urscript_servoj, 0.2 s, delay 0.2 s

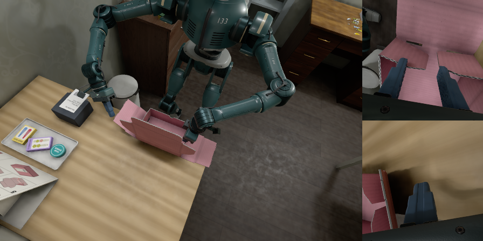R joints 68 53 -80 81 -75 47 -163, 581 -233 850, 36 55 -76, 8 -82 -56, 0. L joints 89 32 -99 80 -78 76 -42, 519 129 872, -8 -19 -98, 100 3 -9, 45. Torso joints 355. Base. Camera 900 179 1632, -49 -12 -86, -43 90 12
servoj([1.1923, 0.9315, -1.3958, 1.4160, -1.3154, 0.8184, -2.8376]) # right
rq_move(255) # right
servoj([1.5592, 0.5515, -1.7323, 1.3886, -1.3538, 1.3229, -0.7326]) # left
rq_move(151) # left
set_torso([0.355])
set_base([0.000, 0.000, 0.0000])

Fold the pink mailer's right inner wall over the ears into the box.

servoj([1.3201, 0.8716, -1.5000, 1.5532, -1.5149, 0.7782, -2.5705]) # right
rq_move(223) # right
servoj([1.5440, 0.5440, -1.7415, 1.3707, -1.3592, 1.3184, -0.7436]) # left
rq_move(146) # left
set_torso([0.351])
set_base([0.000, 0.000, -0.0003])
